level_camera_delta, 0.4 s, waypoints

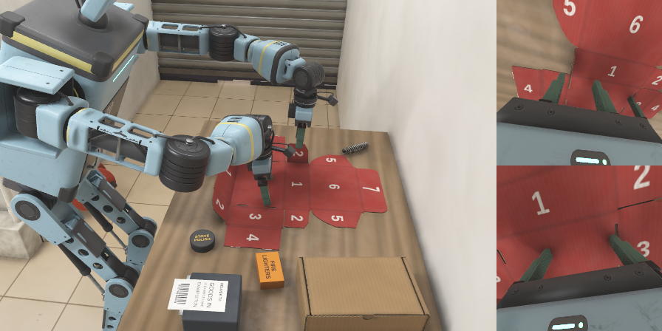R 63 782 995, 18 98 -2, -9 0 -100, 109. L 163 698 1133, -6 100 -3, -10 -4 -99, 52. Base. Camera 799, 0 58 82, 100 -1 0

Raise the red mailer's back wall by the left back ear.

R498522499500499500501 L507549514504500503499 B500500500
